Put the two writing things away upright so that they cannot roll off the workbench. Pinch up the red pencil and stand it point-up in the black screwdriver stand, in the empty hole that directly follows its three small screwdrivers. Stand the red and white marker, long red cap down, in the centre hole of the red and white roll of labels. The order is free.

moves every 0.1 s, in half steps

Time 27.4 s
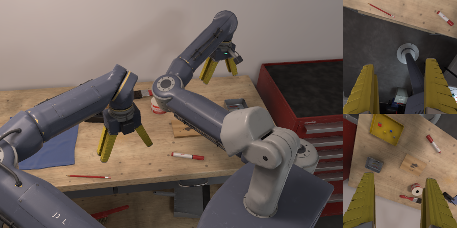C541 R553699537500600500412500453110e504671474 L471686423500600500588500547110e417629357

hold
R503488497499502492500
R508472491498506477500e488492487
R513452485497510461500e481494479
R518436479494514448500
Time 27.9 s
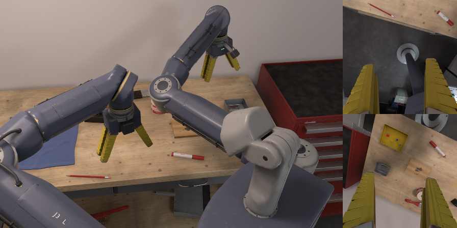C541 R555691535520598498411517458110e501670472 L471686423500600500588500547110e417629357

R519428474491516440500
R516426475491518437500
R515426473489520438500
R512426471489520438500
R510426469487522439500
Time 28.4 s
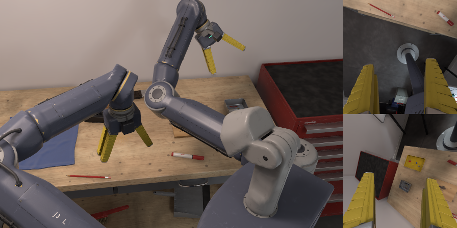C541 R559673529563576485424557468110e498674468 L471686423500600500588500547110e417629357

R504428467487524439500
R502430467487526439500
R496432465487526441500
R491436461486528443500
R485440459486530443495
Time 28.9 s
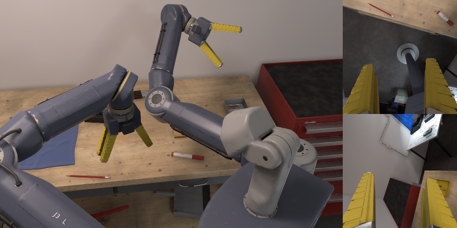C541 R558653518587526458461588474110e498679468 L471686423500600500588500547110e417629357

R478444455486534443500
R472448453487536444489
R465458452491538445500
R459468449493540447493e515550507
R453478447497542448500
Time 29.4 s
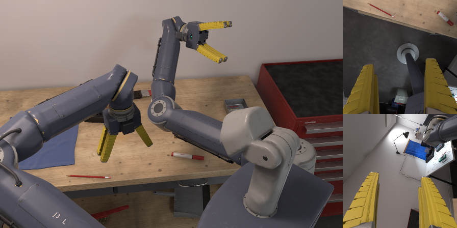C541 R549641505571482432498596473094e501689469 L471686423500600500588500547110e417629357

R447490445503544450494
R446506449509544452500e567604536
R445520453515542455494e604622554
R448534459521540457500e630616563
R453544463525536461494e646594566
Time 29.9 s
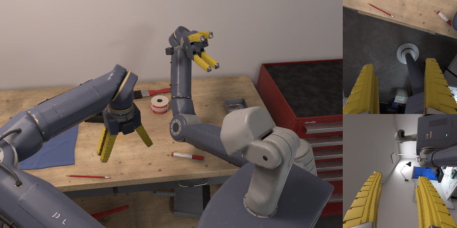C541 R536644493535471411527594479084e520714479 L471686423500600500588500547110e417629357

R456554468528532464500e659568567
R462562473531528466494e664542566
R467568477534522469500e671512567
R469572481536520470500e667484566
R470576485537516471494e652458559
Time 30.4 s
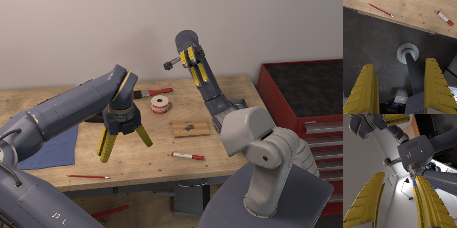C541 R525661486507495400553585499071e561722496 L471686423500600500588500547110e417629357

R474582488539512473500e630440551
R476586488540508474494e608424542
R480588493539504476500e585418536
R483586496539498478493e558414528
R486586498537494481500e535416524
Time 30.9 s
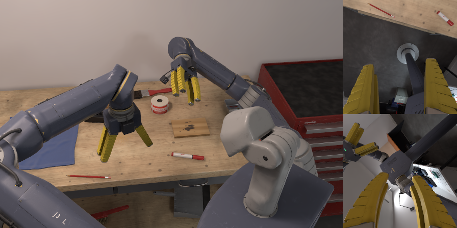C541 R518684483509527404570567525057e585703506 L471686423500600500588500547110e417629357

R489584501536490483494e513422519
R490584502534484485500e495424515
R492584503534478487494e478426513
R494586508534472487500
R495590509533466489493
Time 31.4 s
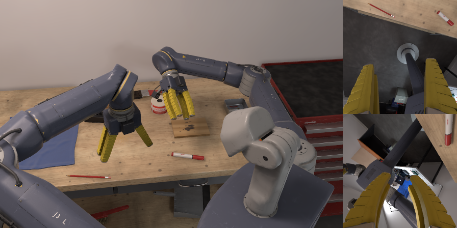C541 R516707484532551420569545556045e582684510 L471686423500600500588500547110e417629357

R498598512536460491500e439438501
R501604514539456494500e437440496
R503608515541452498500e440456493
R504612517543452505500e456490494
R505612515542452512500
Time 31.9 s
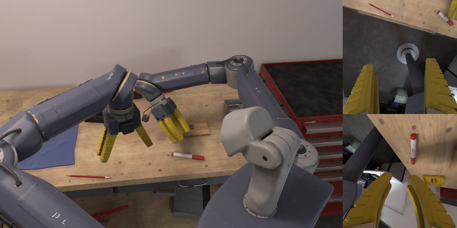C541 R517736487558572462538517591041e567672509 L471686423500600500588500547110e417629357

R505600512538460517500
R502582510533468517500
R502556507522480514500
R503530503512490510500
R502510501
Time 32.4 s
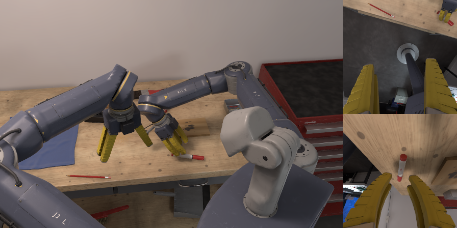C541 R517752489554584491517500599041e567679509 L471686423500600500588500547110e417629357

hold
R500500500500500500500
hold
hold
R500518500
R500536500
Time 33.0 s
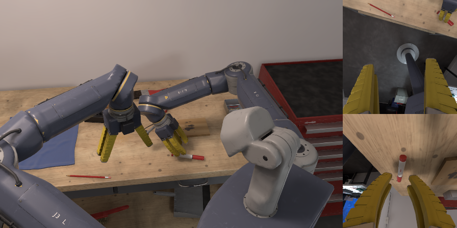C541 R517753489554584491517500599041e567680509 L471686423500600500588500547110e417629357

R502540501
R500532500
R500526500
R500518500
R500510500
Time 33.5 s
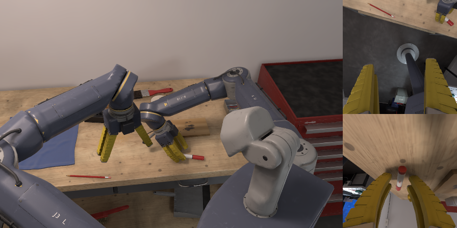C541 R518761489554584491517500599041e567685508 L471686423500600500588500547110e417629357

hold
hold
R500500500500500500470
hold
hold
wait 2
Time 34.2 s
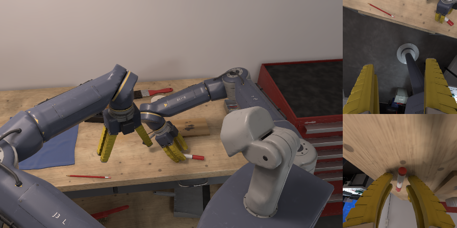C541 R517762489554584491517500599036e567685508 L471686423500600500588500547110e417629357

hold
hold
hold
R500500500
R500492500500500500495
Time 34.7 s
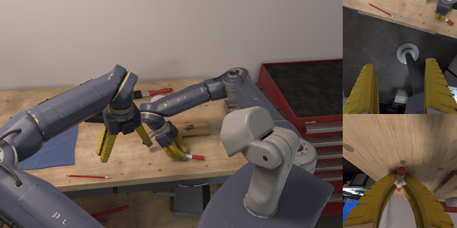C541 R517762489554584491517500599015e567685508 L471686423500600500588500547110e417629357

R500482500
R500474500
R500470500
R500472500
R500480500
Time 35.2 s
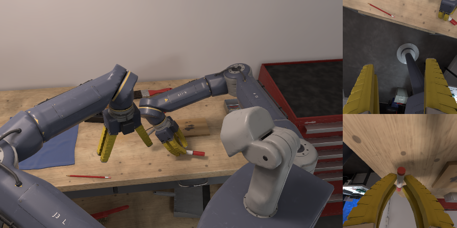C541 R517755489554584491517500599015e567681509 L471686423500600500588500547110e417629357

R500488500
hold
hold
R500500500
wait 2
R499478507502500513500 L492512506500486500496
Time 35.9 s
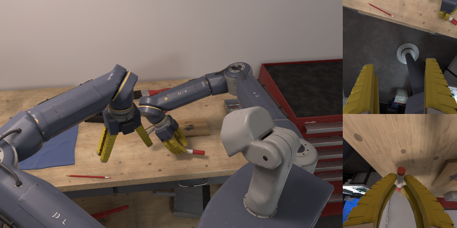C541 R517754489553584491517500599015e567680509 L471686424500600500588500548110e417629357

R497454519505502525500 L483524514500472500489
R492438540506504539500e584484509 L476538522500458500500
R486434559505504546500 L468544528500448500482
R482438574508504549500 L466550531500444500500
R478446581508504549500 L464548530502442501492
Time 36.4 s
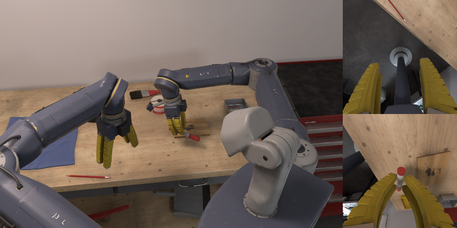C541 R514737503517598496520501598015e588676511 L464697430500600500559500581090e415637359

R474458589508504549500 L464548530502442501500
R474466596510504550500 L464548530500442500491
R474472596511504549500 L466548531500444500500
R472474597511504549500 L466548531500444500491
R469480597511504549500 L463548531500444503500e495546515
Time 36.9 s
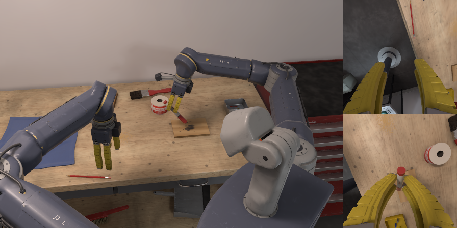C541 R507729526478598503522502598015e605679509 L455709437501600500515500599071e413647362

R471482599511506549500 L463548531500442503491
R471484599511506549500 L464548530502442501500
R469486597513506550500 L464548530502444501491
R468492593513506553500 L464548530502444501500
R470496588514506554500 L466548531500442500491
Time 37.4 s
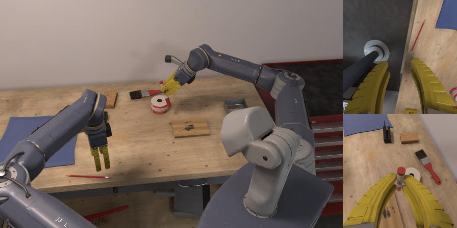C541 R499724554435575514525504597015e613687506 L444723446500600499457500590053e413659366

R476500571514506549500 L466548531500442500500
R482504555512506539500 L466548531502444501493
R486506538508504525500 L465550528502444501500
R491508523 L465550528502444501497
R495506512502500504500 L468552528502442501500e508552515
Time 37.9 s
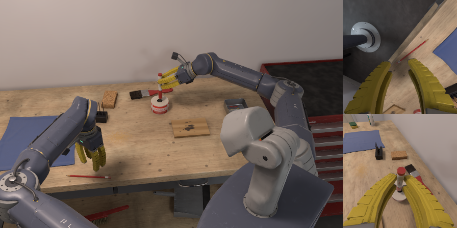C541 R495725566420556521527504596015e614695505 L435736454500600499417501556041e415671371

L469554527502442501500e511554515
R499502502 L471560525502444501500e513554516
L471562525502446501500
L477562520502454501500
L484554513502464501500
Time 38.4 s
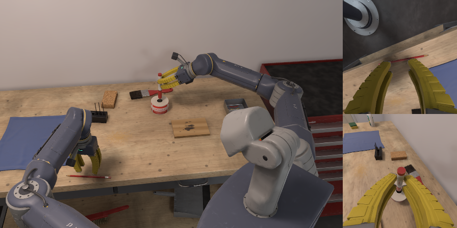C541 R495725566419555521527504596015e613696505 L428752460501600499401501511041e418684375

L491534508502480501500
L496514505502492501500
L499502502
hold
hold
hold
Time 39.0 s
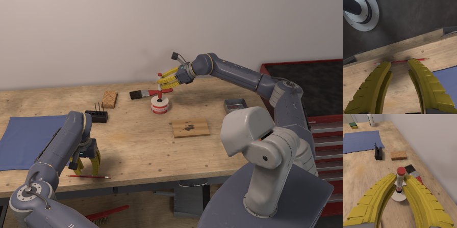C541 R495725566419555521527504596015e613696505 L427755461500600500400500504041e419688375

R499514502
R499526504
R499530504
R502526501
R501522498
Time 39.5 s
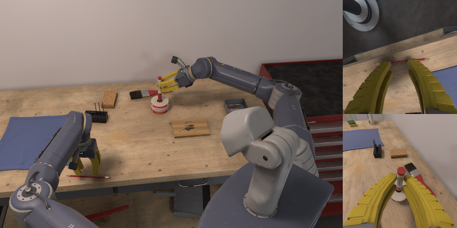C541 R494730567419555521527504596015e613698504 L427755461500600500400500505041e419688375

R500518500
hold
R500504500
hold
hold
hold
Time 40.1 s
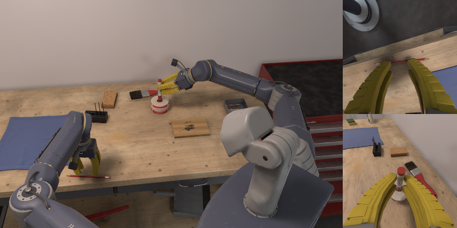C541 R494733566419555521527504596015e612699504 L427755461500600500400500505041e419688375

R500518500
R500534500
R500540500
R500534500
R500526500
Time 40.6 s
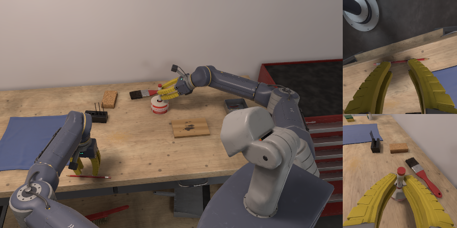C541 R495741566419555521527504596015e612703503 L427755461500600500400500505041e419688375

R500516500500500500523
hold
R500502500
hold
hold
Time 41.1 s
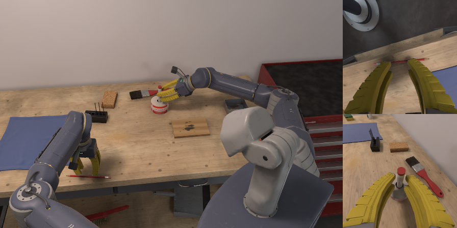C541 R494743566419555521527504596031e612704503 L427755461500600500400500505041e419688375

hold
hold
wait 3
R507492498 L500512500
R514480496500500500503 L499526502
R524470494 L500532500
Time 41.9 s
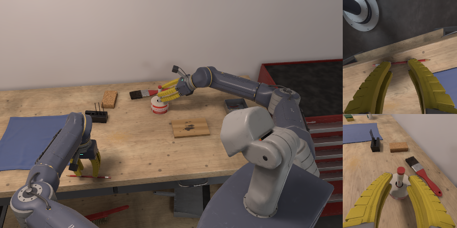C541 R496741566419555521527504596039e613703503 L427758461500600500400500504041e420689376

R528462492500500500505 L500532500
R535456490 L500524500
R536452489 L500516500
R533458492 L502508501500506500500
R525466495 L500504503500514500500
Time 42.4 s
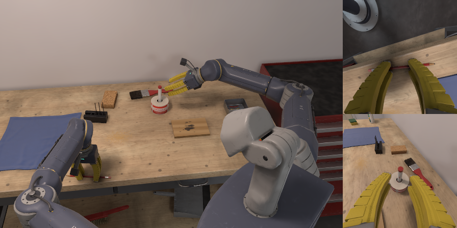C541 R505730564419555521528503596045e623696502 L427763461500600500400500506041e421693376

R514480496 L501502508500524500500
R505490497 L504500514500534500500
L507500522500542500500
L511498530500546500500
L516498537500548500500
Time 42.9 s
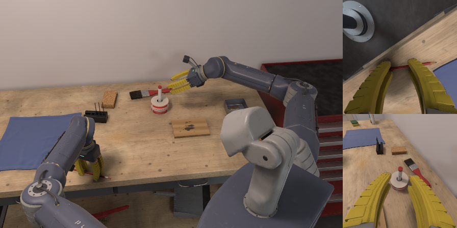C541 R507727563419555521527504596045e625694501 L428764465500600500406500533041e424691381

L522500539500548500500
L526502538500548500500
L530504536500548500500
L537504537500548500500
L541508532500548500500
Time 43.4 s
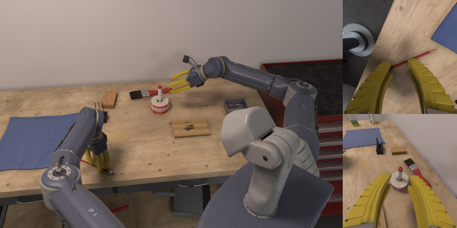C541 R507727563419555521527504596045e625694501 L435763476499600500433500574041e434688391

L543508526500548500500e533508526
L539500522501548498500
R500500500 L538498520501548498500
L535500514500548500500
L533500510500548500500
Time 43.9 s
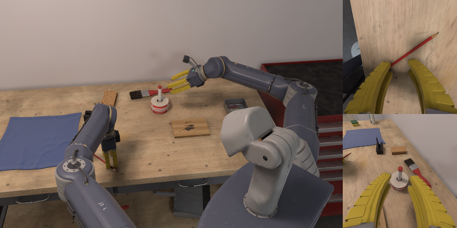C541 R507727563419555521527504596045e625694501 L445764482500600500472500596041e441688397

L529500506500548500500
L523500504500548500500
L518500500500546500500
L514500499500542500500
L508500499500538500500
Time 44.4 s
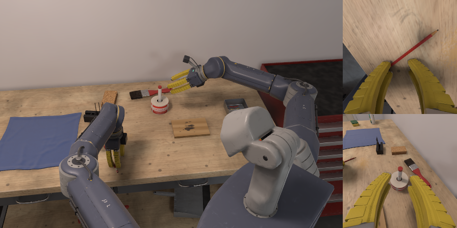C541 R507727563419555521527504596045e625694501 L451764483500600500511500599041e443686399

L503500500500528500500
L500500500500518500500
L500496500
L500492500500500500500
L500484500500496500500
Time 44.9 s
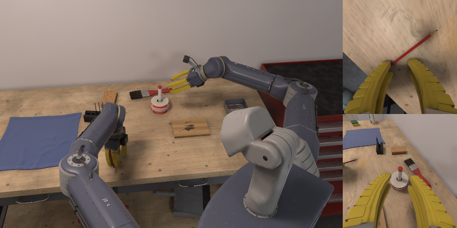C541 R507727563419555521527504596045e625694501 L452763483500600500529500596041e443685399

L500474500500494500500
L500468500
L500470500
L500480500
L500490500
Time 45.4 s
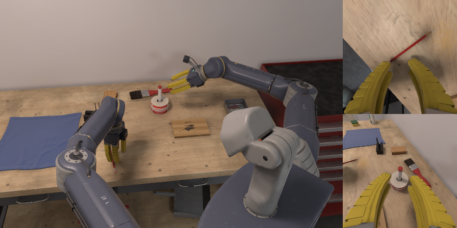C541 R507727563419555521527504596045e625694501 L452756483499600500526500596041e441681399

hold
hold
L500500500
hold
R497498497 L500500500500502500495
R483492483498506490500 L500496497500508500500
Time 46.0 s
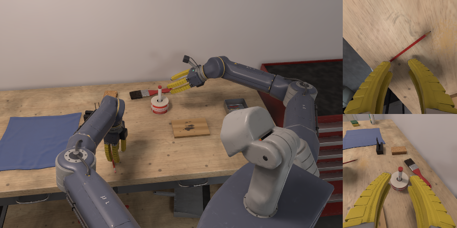C541 R506727563420556521528504596045e625694501 L452756483500600500527500596041e441680399

R468488467497514479497 L501490493500514500491
R449484452493520471500 L499488489500520500500
R440486441490526465494 L499488486500522500485
R431490433487528463500 L500488484500526500500e480494486
R428496428483530462494 L501486480500530500492
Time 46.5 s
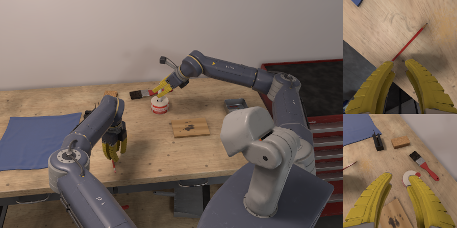C541 R493724550441575529545501589040e610689507 L452753480499600500544500590027e438678396

R426504426477532462500 L501488477498532499500
R425510425474532462496 L502490476498534499492
R426514424473530464500 L501494474500534500500
R426518424472530465496 L501496474500534500494
R427524425470530467500 L502498473498532499500
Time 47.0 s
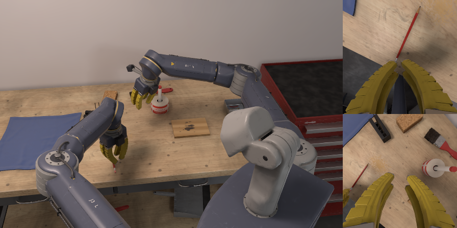C541 R474726530476595521569501572031e573682510 L452750473499600500569500572009e432674391

R429528423468530470496 L502500473498532499497
R429532423467530471500 L501506474501534498500
R429536426467530474500 L499510476501534498495
R432542429464528477500 L501514477500532500500
R436550433463530479500 L501514480500530500500
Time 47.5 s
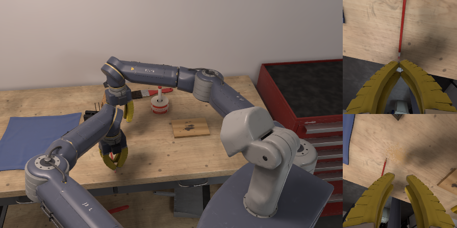C541 R454737509505599489588501548028e538681500 L453753466500600500589500545000e427673386

R443562441465528483500 L502516486498526499500
R448572447468526486500 L501518490498522499500
R463570463475522489500 L501516496500516500500
R477560475482516493500 L501512496500512500500
R489540488490508497500
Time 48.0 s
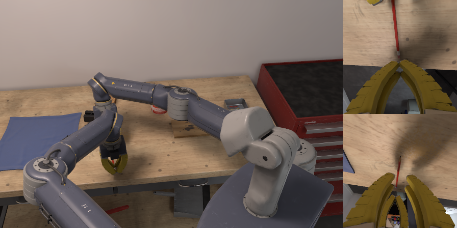C541 R444752498512593465595500530028e515690484 L453756464500600500595500530000e426675385

R495518496496504499500 L500504500500504500500
R497504500 L500502500
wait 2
R500500500
R500502500
R500516500 L498516499
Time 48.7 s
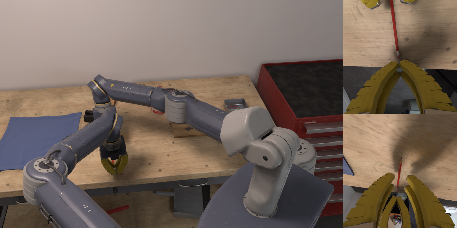C541 R443755498511592463596500529028e513691481 L453757464500600500596500529000e426675385

R497534500 L498534499
R497538500 L498538499e503532500
R498528499 L500528500
R500516500 L500518500
R500510500 L499510502
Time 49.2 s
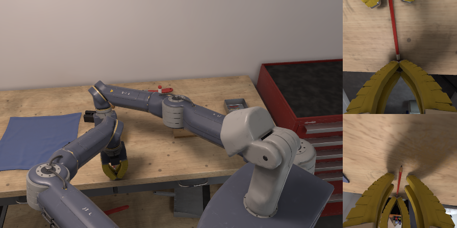C541 R443762498511592463596500529028e510695478 L453764463500600500596500529000e427681385

L500506500
R500502500
hold
hold
R500502500500500500490
R500502500500500500490
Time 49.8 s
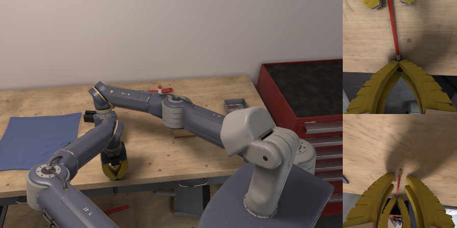C541 R443763497511592463596500529028e510695478 L453764464500600500596500529000e426681385

R500502500500500500490
hold
R500502500500500500490
R500502500500500500490
R500500500500500500487
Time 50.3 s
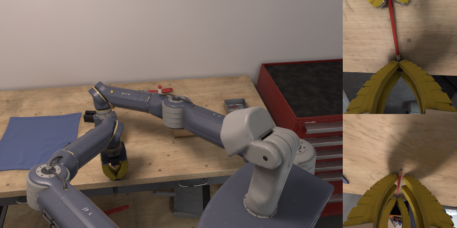C541 R442763497511592463596500529011e511695478 L453764464500600500596500529000e426681385

hold
hold
hold
R500500500 L500500500
hold
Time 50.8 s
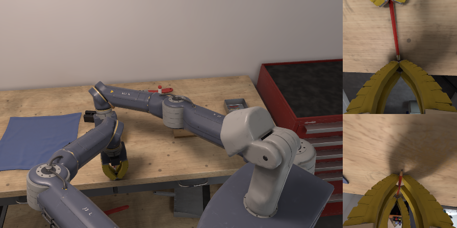C541 R443763498511592463596500529004e511695478 L453764464500600500596500529000e426681385

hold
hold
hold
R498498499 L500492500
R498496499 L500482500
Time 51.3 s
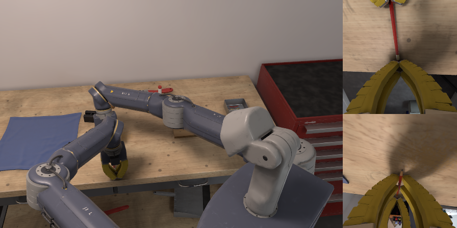C541 R442763497511592463596500529003e511695478 L453763464500600500596500529000e426680385

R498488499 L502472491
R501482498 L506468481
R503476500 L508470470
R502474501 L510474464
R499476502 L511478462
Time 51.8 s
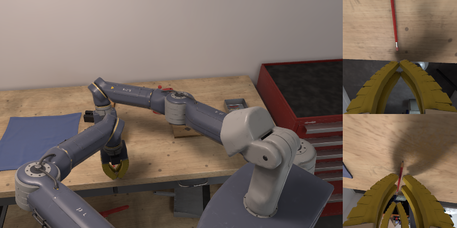C541 R443758497511592463596500528010e513693481 L454756458500600500596500529000e422674381

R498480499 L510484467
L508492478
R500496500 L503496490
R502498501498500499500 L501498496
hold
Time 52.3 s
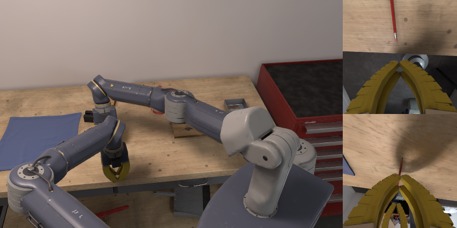C541 R443755497511592463596500529000e513691481 L456754453500600500596500529000e420672378

R500500500 L500500500
hold
R500500500500500500520 L500500500
R500500500500502500500 L496504507
R500502500500506500526 L493510518500502500500
R499504502 L487516531
